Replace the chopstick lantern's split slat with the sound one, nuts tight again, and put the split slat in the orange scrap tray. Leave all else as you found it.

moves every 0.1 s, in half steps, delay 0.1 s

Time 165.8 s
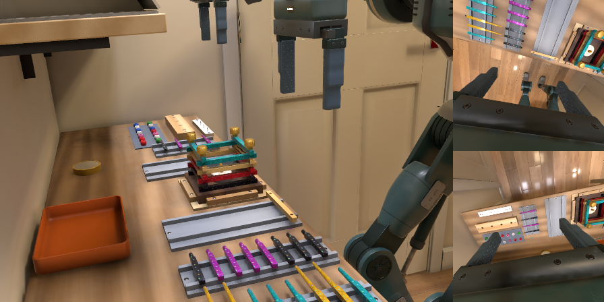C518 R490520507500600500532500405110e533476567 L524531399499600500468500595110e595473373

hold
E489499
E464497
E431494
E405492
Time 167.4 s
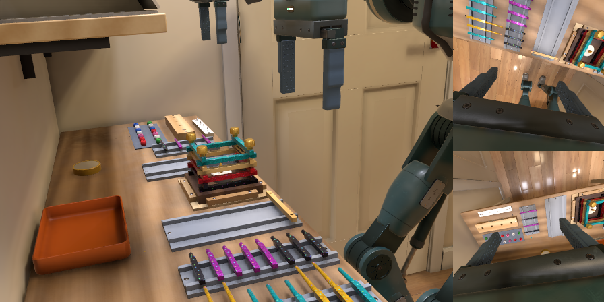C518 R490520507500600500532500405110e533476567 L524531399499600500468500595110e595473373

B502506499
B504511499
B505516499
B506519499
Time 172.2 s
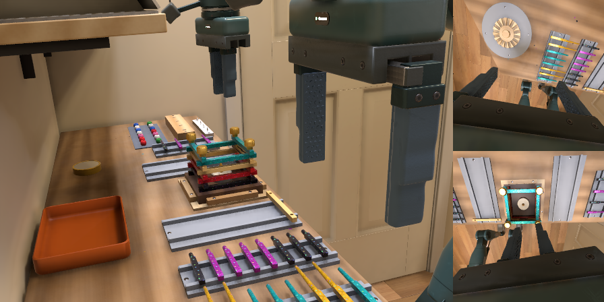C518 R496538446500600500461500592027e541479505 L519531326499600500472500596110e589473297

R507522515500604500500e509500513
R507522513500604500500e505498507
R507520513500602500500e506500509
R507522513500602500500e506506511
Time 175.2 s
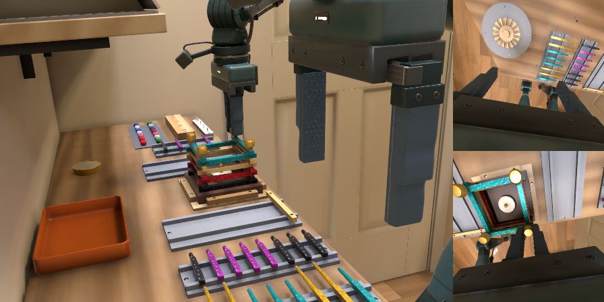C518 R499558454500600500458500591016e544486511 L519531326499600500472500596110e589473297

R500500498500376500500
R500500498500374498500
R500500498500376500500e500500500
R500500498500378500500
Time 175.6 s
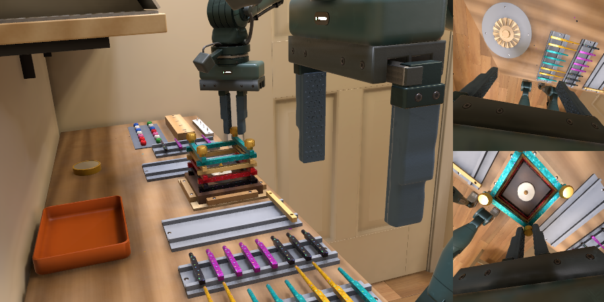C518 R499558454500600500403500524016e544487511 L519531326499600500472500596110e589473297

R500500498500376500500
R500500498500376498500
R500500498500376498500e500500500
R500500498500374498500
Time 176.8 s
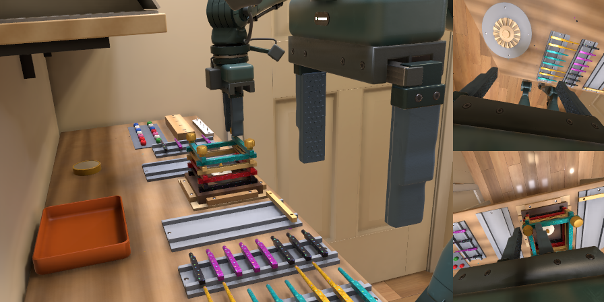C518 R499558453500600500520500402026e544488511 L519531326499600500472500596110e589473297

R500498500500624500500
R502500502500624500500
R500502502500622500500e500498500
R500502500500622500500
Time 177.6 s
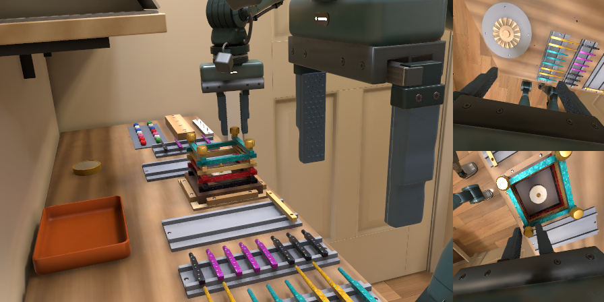C518 R499558453500600500400500502026e544487511 L519531326499600500472500596110e589473297

R500500500500624502500
R500500502500624500500e500492498
R500500500500622500500
R500498500500624500500
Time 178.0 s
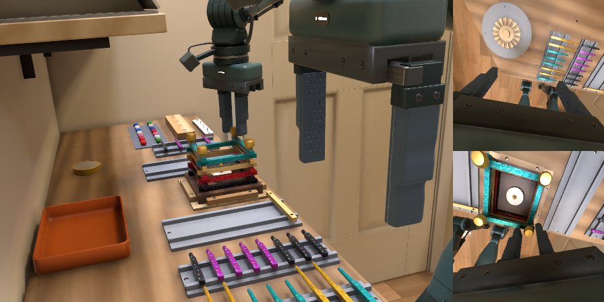C518 R499558453500600500439500579026e544486511 L519531326499600500472500596110e589473297

R500500500500622500500
R500500500500624500500e500494498
R500500500500622500500
R500500500500624502500
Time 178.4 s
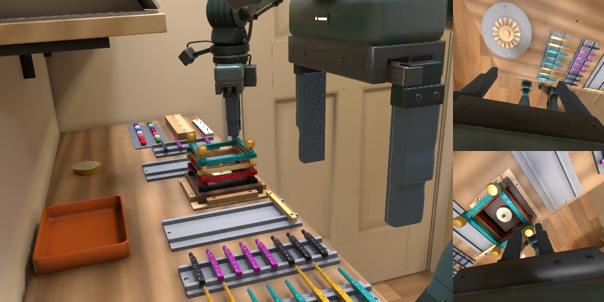C518 R499558453500600500523500597026e544485511 L519531326499600500472500596110e589473297

R500500500500622500500
R500500500500624500500e500494498
R500500500500624500500
R500500500500616500485
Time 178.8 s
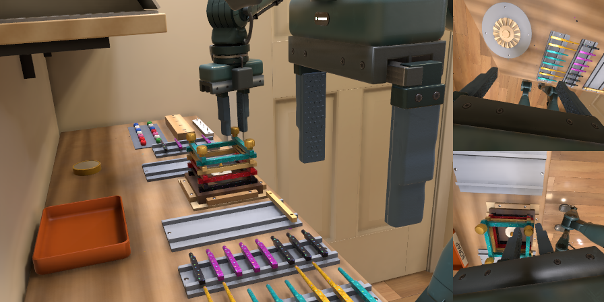C518 R499558453500600500590500543026e544484510 L519531326499600500472500596110e589473297

R500500500500576500500
R500500500500534500500
R500500500500510500500
hold
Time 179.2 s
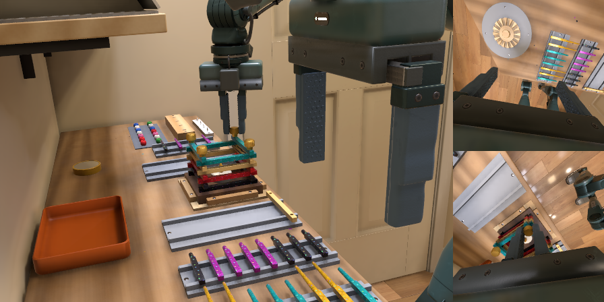C518 R499558453500600500599500487017e544484510 L519531326499600500472500596110e589473297

R500500500500500500492
hold
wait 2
R500500500500450500500e500494498
R500500500500400500500
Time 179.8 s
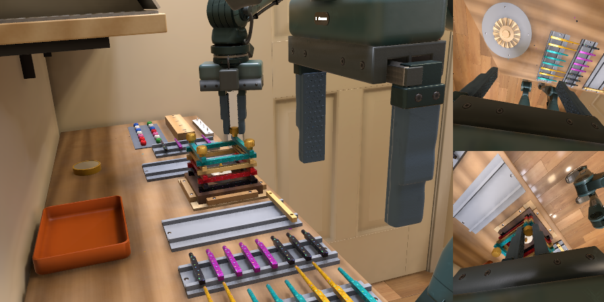C518 R499558453500600500599500489017e544484510 L519531326499600500472500596110e589473297

R500500500500378500500
R500500500500378500500
R500500500500376500500e500500500
R500500500500376500500
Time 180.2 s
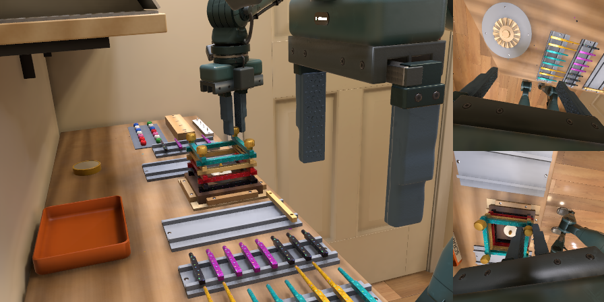C518 R499558453500600500573500569017e544485511 L519531326499600500472500596110e589473297

R500500498500374500500
R500500500500376500500
R500500498500378500500
R500500498500376500500e497500496
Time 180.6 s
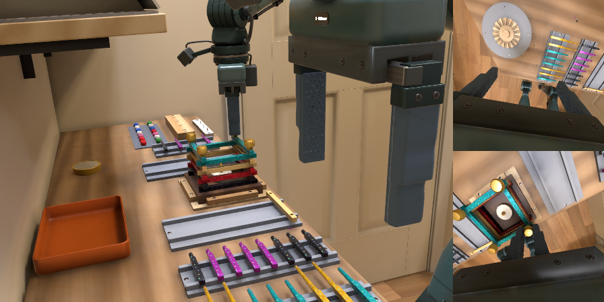C518 R499557453500600500491500600017e544485511 L519531326499600500472500596110e589473297

R500500498500376500500
R500500498500376500500
R500500498500376500500
R500500498500374500500e500500500
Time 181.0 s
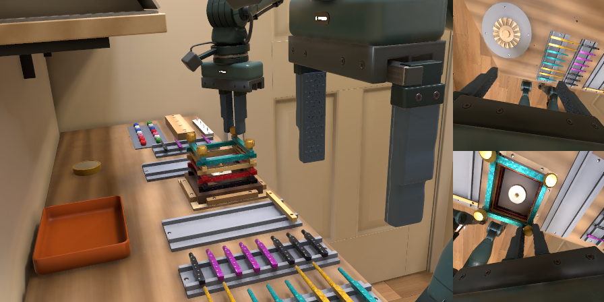C518 R499557453500600500417500555017e544486511 L519531326499600500472500596110e589473297

R500500498500374500500
R500500498500376500500
R500500498500378500500e500500500
R500500498500378500500
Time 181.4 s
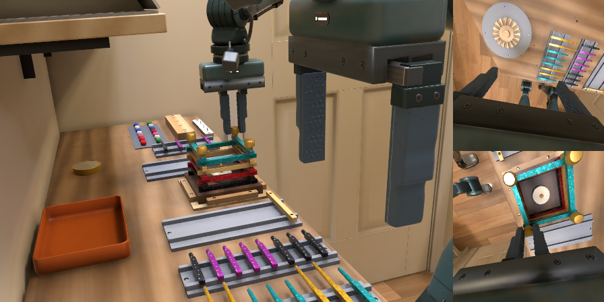C518 R499557454500600500405500468017e544487511 L519531326499600500472500596110e589473297

R500500498500376500500
R500500498500376498500
R500500498500376498500e500500500
R500500498500376500500
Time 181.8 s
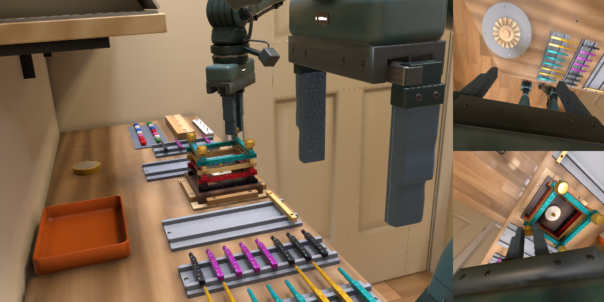C518 R499557453500600500465500406017e544487511 L519531326499600500472500596110e589473297

R500500498500374500500
R500500498500392500510
R500500498500474500500e500498500
R500500500500566500500
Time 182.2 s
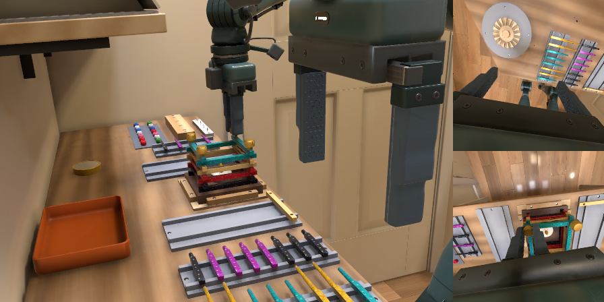C518 R499557453500600500542500409017e544488511 L519531326499600500472500596110e589473297

R500500500500614500500
R500500500500624500500e500494498
R500500500500624500500
R500500500500624500500
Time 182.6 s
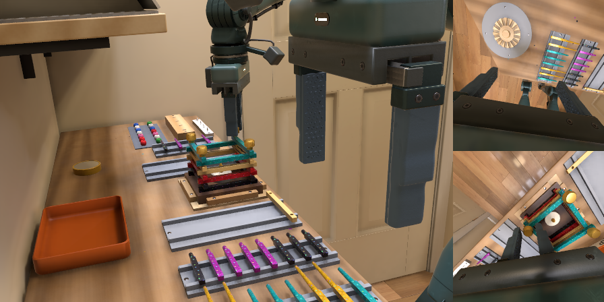C518 R499557453500600500465500406027e544487511 L519531326499600500472500596110e589473297

R502500500500622500500
R500500500500624500500e500492498
R500500500500624500500
R500500500500624502500
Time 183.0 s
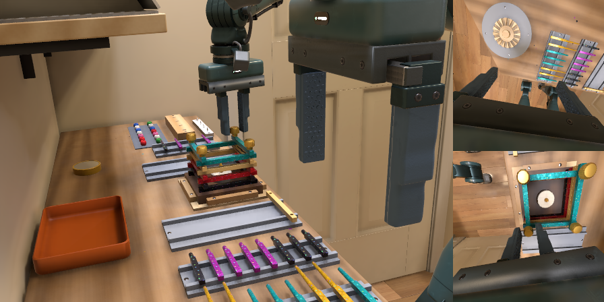C518 R499557453500600500405500469027e544487511 L519531326499600500472500596110e589473297

R500500502500624502500
R500500500500622500500
R500500500500624500500e500492498
R500500500500622500500
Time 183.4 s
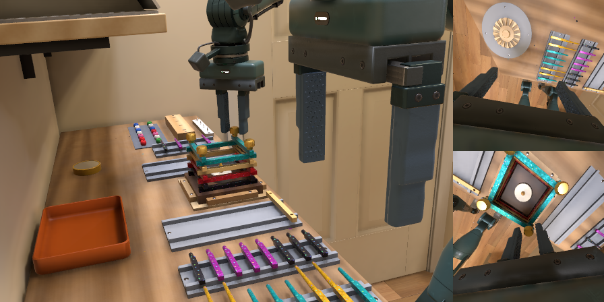C518 R499557453500600500416500555027e544486511 L519531326499600500472500596110e589473297

R500500500500622500500
R500502500500624500500
R500500500500624500500e500494498
R500500500500624500500
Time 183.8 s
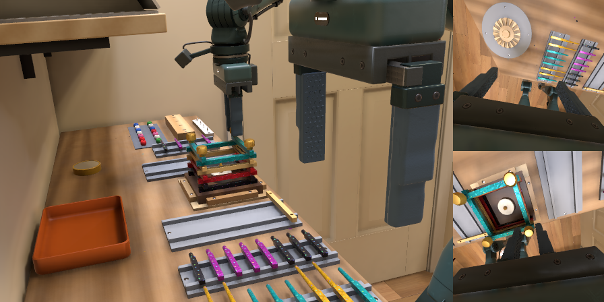C518 R499558453500600500490500600027e544486511 L519531326499600500472500596110e589473297

R500500500500622502500
R500500500500622500500
R500498500500624500500e500494498
R500500500500622500500
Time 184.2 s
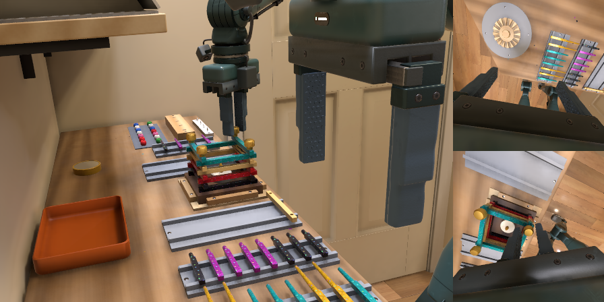C518 R499557453500600500571500570027e544485511 L519531326499600500472500596110e589473297

R500500500500622500500
R500502500500616500484e500492498
R500500500502578500500
R500498500500536500500
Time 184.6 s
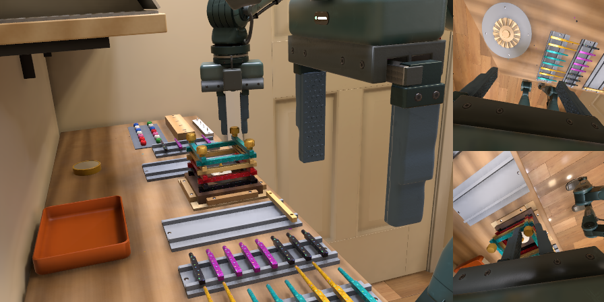C518 R499558453500600500600500494022e544484510 L519531326499600500472500596110e589473297

R500500500500510500500
hold
R500500500500500500493
hold
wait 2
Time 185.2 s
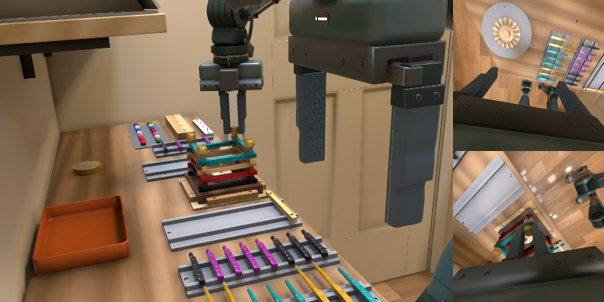C518 R499557453500600500599500485017e544483510 L519531326499600500472500596110e589473297

R500500500500450500500
R500500500500400500500
R500500500500378500500
R500500500500376500500e500500500
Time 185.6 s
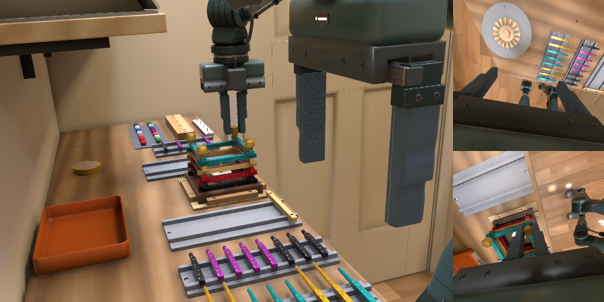C518 R499557453500600500595500530017e544484510 L519531326499600500472500596110e589473297

R500500500500376500500
R500500500500376500500
R500500500500376500500
R500500500502374500500
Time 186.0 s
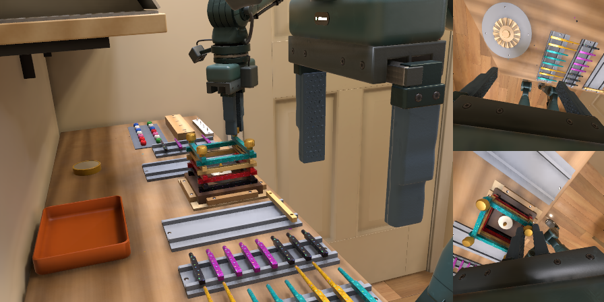C518 R499557453500600500535501594017e544485511 L519531326499600500472500596110e589473297

R500500498502376500500e497496494
R500500498500376500500
R500500498500378500500
R500500498500378500500
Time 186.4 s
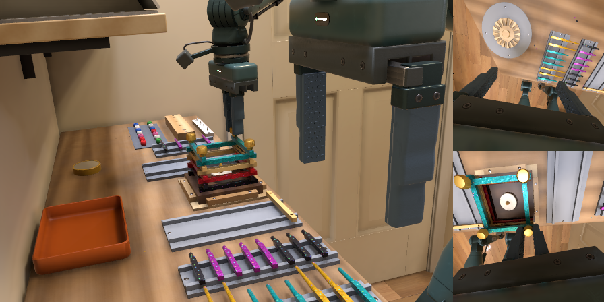C518 R499557454500600500449500586017e544485511 L519531326499600500472500596110e589473297

R500500498500374498500
R500500498500374498500e500498500
R500500498500376498500
R500500498498376500500
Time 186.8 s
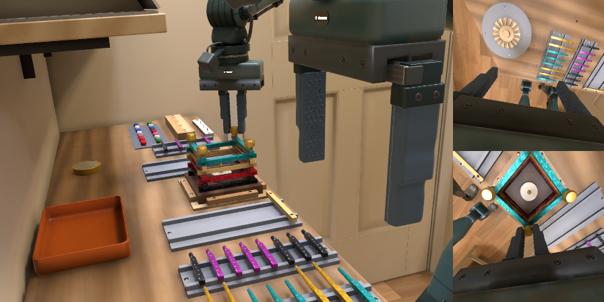C518 R499557454500600500401500513017e544486511 L519531326499600500472500596110e589473297

R500500498498376498500
R500500498500374498500e500500500
R500500498500376500500
R500500498500374500500
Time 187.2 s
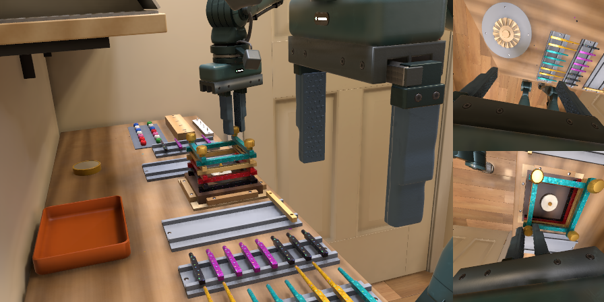C518 R499557454500600500428500430017e544487511 L519531326499600500472500596110e589473297

R500500498500376500500
R502500498500378500500e500500500
R502500498500376500500
R500500498500392500510
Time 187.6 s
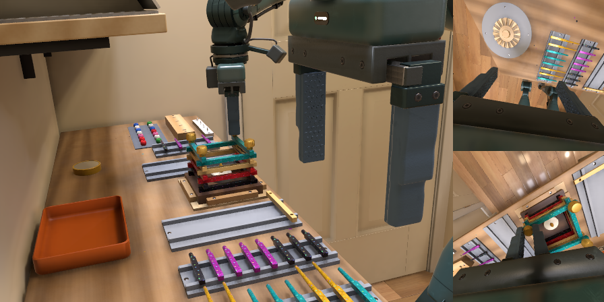C518 R499557453500600500510500400017e544488511 L519531326499600500472500596110e589473297

R500500500500476500500
R500500500500566500500e500494498
R502500500500612500500
R500500500500624500500
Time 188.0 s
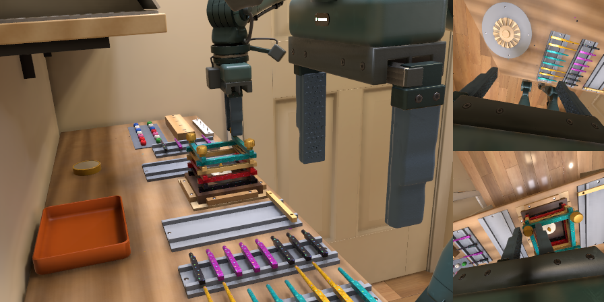C518 R499557453500600500509500400027e544487511 L519531326499600500472500596110e589473297

R500500500500624500500
R498500500500622500500e500496500
R500500500500624500500
R500500500500624500500
